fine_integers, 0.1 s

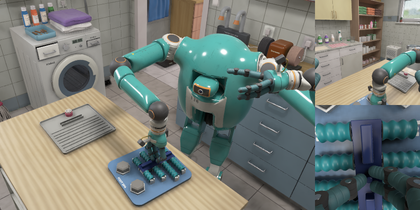R 503 -59 57, 1 0 -100, -46 -89 -1, 2, tips 0 -10 143, 12 10 144, -12 10 145. L 444 175 453, 46 -88 -7, -89 -46 -3, 126, tips 0 75 145, 12 -74 147, -12 -74 147. Base. Camera 1205 297 855, -73 -38 -56, -47 88 3
50318,-5866,5690,-30508,7345,-124,231,0,-950,14315,1152,955,14395,-1151,1026,14453,44411,17549,45265,16050,-10116,15336,12610,0,7515,14544,1151,-7410,14652,-1152,-7410,14652,0,0,0

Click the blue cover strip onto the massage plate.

50280,-5902,6261,-30511,7350,-130,3537,0,-2782,14566,1152,2753,14660,-1151,2719,14658,44428,17530,45207,16055,-10108,15326,12610,0,7516,14543,1152,-7410,14652,-1151,-7410,14652,-3,-23,-1
